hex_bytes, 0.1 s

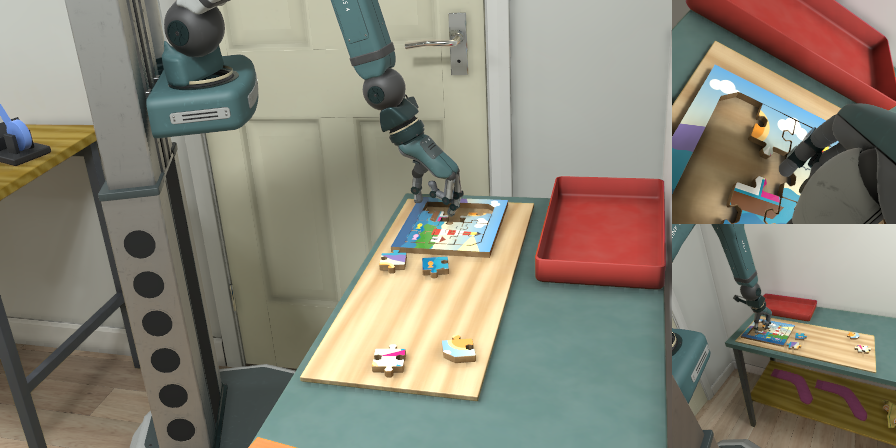R 119 649 1461, -11 98 19, 80 20 -57, 36, tips 16 12 125, 15 82 126, 6 44 74. Camera 699, -4 42 91, 99 10 0

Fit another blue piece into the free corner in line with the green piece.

7FC808831800800800A05800800800800800800800800800
